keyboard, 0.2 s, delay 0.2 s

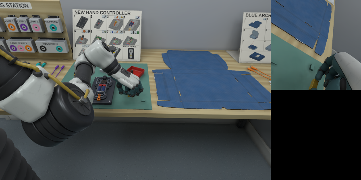R -15 426 526, 2 100 -1, 99 -2 -13, 8, tips 18 30 107, 18 62 109, 7 44 66, -9 40 59, -21 40 53. Base. Camera 458, 1 60 80, 100 -1 0

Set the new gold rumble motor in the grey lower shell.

> r2 x8
